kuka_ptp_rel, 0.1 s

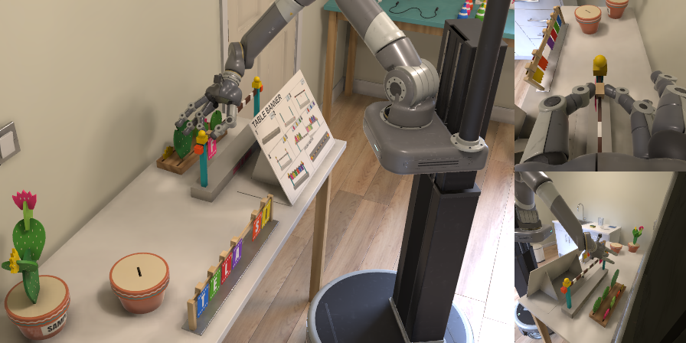R joints 59 49 26 99 26 63 -55, 617 -161 1010, 41 69 -59, 85 -53 -3, 9, tips 0 -18 175, 30 94 176, 0 15 177, -30 94 177. Torso joints 840. Base. Camera 663 1531 2001, -9 -82 -56, -99 11 1

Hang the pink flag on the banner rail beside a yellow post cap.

GRIP(0.0)
SET_middle({middle_x 0.0, middle_y 1.9, middle_z 1.0})
